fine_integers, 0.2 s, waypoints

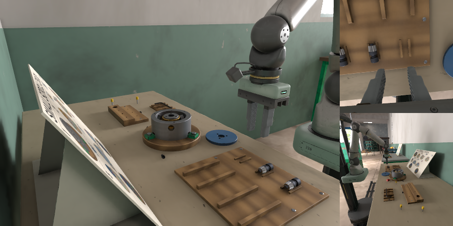R 447 4 102, 1 0 -100, -3 -100 0, 34. Camera 905 367 348, -47 -82 -35, -86 50 -2
44699,443,10194,31405,-466,108,3356

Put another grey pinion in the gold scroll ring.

44233,4318,8582,31433,-31,478,3356
